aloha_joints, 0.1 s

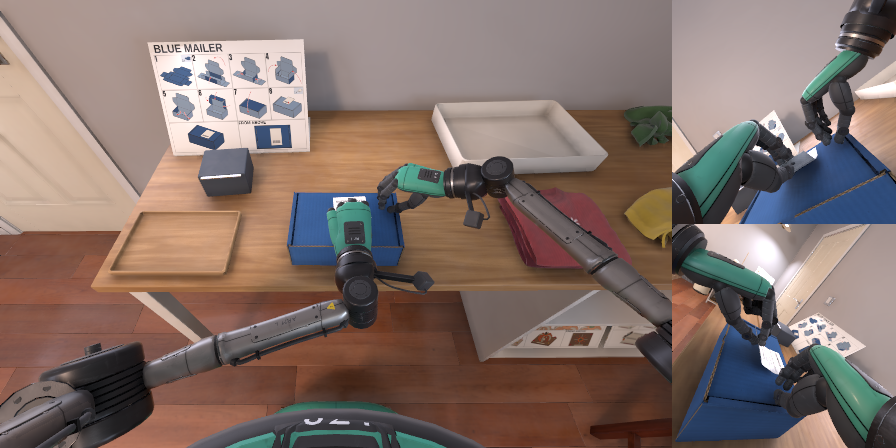R joints 35 39 -40 79 105 -51 -69, 531 -115 97, 15 41 -90, 33 84 43, 5, tips 15 37 124, 21 57 125, 4 57 126, -13 57 121, -28 59 110. L joints 28 16 -72 99 -53 -76 85, 482 -36 119, 71 6 -71, -71 -3 -71, 0, tips 15 -38 124, 24 -49 125, 7 -49 125, -10 -43 56, -22 -42 51. Torso joints 315. Base. Head 0 49. Camera 101 0 585, 62 0 -79, 0 -100 0
[0.486, 0.271, -1.263, 1.729, -0.930, -1.322, 1.481, 0.00, 0.015, -0.038, 0.124, 0.024, -0.049, 0.125, 0.007, -0.049, 0.125, -0.010, -0.043, 0.056, -0.022, -0.042, 0.051, 0.616, 0.679, -0.697, 1.385, 1.839, -0.889, -1.212, 0.05, 0.015, 0.037, 0.124, 0.021, 0.057, 0.125, 0.004, 0.057, 0.126, -0.013, 0.057, 0.121, -0.028, 0.059, 0.110, 0.315, 0.000, 0.000, 0.000, 0.000, 0.852]

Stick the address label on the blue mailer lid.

[0.465, 0.272, -1.277, 1.714, -0.953, -1.322, 1.506, 0.00, 0.016, -0.049, 0.121, 0.022, -0.045, 0.123, 0.006, -0.045, 0.123, -0.010, -0.043, 0.055, -0.021, -0.041, 0.051, 0.613, 0.672, -0.698, 1.369, 1.838, -0.891, -1.227, 0.19, 0.012, 0.023, 0.127, 0.021, 0.057, 0.125, 0.004, 0.058, 0.125, -0.013, 0.058, 0.121, -0.028, 0.059, 0.110, 0.315, 0.000, 0.000, 0.000, -0.001, 0.849]
